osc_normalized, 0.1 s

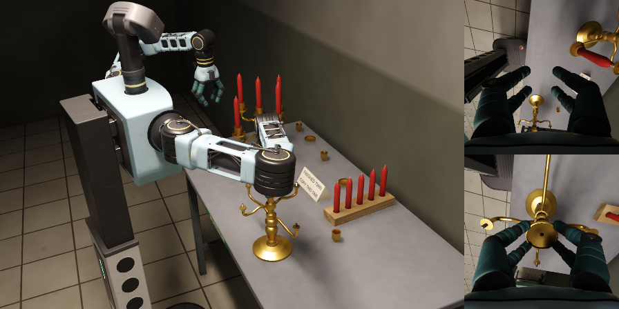R 346 -223 1000, 1 1 -100, 99 11 1, 32, tips 19 -23 130, 19 24 131, -19 25 131, -19 -24 131. L 382 217 1140, 0 0 -100, 100 2 0, 32, tips 18 24 131, 19 -24 131, -19 -24 131, -19 24 131. Base. Camera -322 -1250 1828, 41 77 -50, 86 -50 -7

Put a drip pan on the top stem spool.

[0.001, 0.004, -0.007, 0.000, 0.000, 0.000, 0.69, 0.000, 0.000, 0.000, 0.000, 0.000, 0.000, 0.000, 0.000, 0.000, 0.000, 0.000, 0.000, 0.000, 0.000, 0.000, 0.000, 0.000, 0.000, 0.43, 0.000, 0.000, 0.000, 0.000, 0.000, 0.000, 0.000, 0.000, 0.000, 0.000, 0.000, 0.000, 0.000, 0.000, 0.000]
